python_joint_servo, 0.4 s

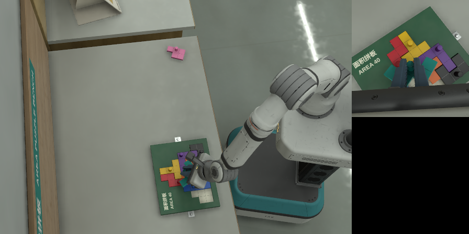R joints -49 41 115 109 -32 126, 484 319 85, 50 -19 -84, -25 -97 7, 11. Torso joints 588. Base. Camera 540 852 1676, 0 -42 -91, -99 -13 6
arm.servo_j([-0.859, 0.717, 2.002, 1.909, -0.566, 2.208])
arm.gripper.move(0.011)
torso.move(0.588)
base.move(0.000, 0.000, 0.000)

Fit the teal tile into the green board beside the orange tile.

arm.servo_j([-0.975, 0.777, 2.004, 1.904, -0.826, 2.538])
arm.gripper.move(0.007)
